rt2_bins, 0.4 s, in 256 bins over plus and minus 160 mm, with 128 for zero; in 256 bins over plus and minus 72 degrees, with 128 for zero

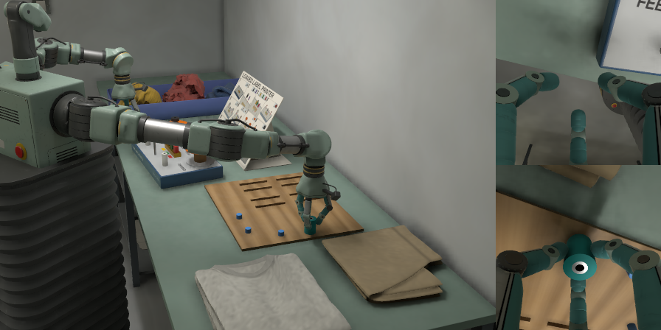R 445 -666 47, 0 0 -100, -71 71 0, 30, tips 0 -21 147, 21 12 147, -21 12 147. L 601 279 123, 0 -1 -100, 17 -99 1, 48, tips 0 32 146, 27 -16 146, -28 -16 146. Base. Camera -866 -1405 866, 74 55 -40, 60 -80 0

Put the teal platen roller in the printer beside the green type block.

0 128 128 133 128 128 128 232 128 135 125 120 124 124 137 123 123 128 128 128 128 128 128 170 128 128 128 128 128 128 128 128 128 128 128 128
